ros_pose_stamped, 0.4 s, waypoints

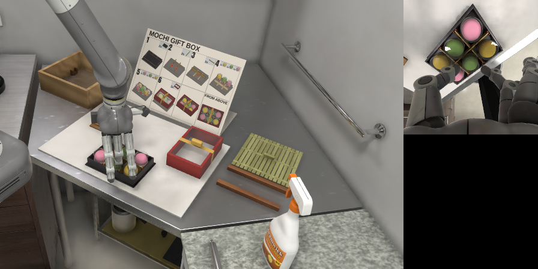R 407 -131 85, -2 -2 -100, -69 -72 3, 46, tips 0 -36 176, 30 115 165, 0 33 178, -30 115 165. Camera -260 -666 845, 73 29 -62, 45 -88 12
pose: {position: {x: 0.4068, y: -0.1307, z: 0.0846}, orientation: {x: 0.928, y: -0.372, z: -0.007, w: 0.012}}
gripper: {position: 0.0461}
thumb: {thumb_x: 0.0000, thumb_y: -0.0360, thumb_z: 0.1759}
index: {index_x: 0.0303, index_y: 0.1153, index_z: 0.1646}
middle: {middle_x: 0.0000, middle_y: 0.0334, middle_z: 0.1782}
ring: {ring_x: -0.0303, ring_y: 0.1149, ring_z: 0.1647}

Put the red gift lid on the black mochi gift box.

pose: {position: {x: 0.4487, y: -0.1674, z: 0.1231}, orientation: {x: 0.895, y: -0.446, z: -0.010, w: 0.019}}
gripper: {position: 0.0349}
thumb: {thumb_x: 0.0000, thumb_y: -0.0309, thumb_z: 0.1753}
index: {index_x: 0.0303, index_y: 0.1250, index_z: 0.1573}
middle: {middle_x: 0.0000, middle_y: 0.0268, middle_z: 0.1771}
ring: {ring_x: -0.0303, ring_y: 0.1244, ring_z: 0.1569}
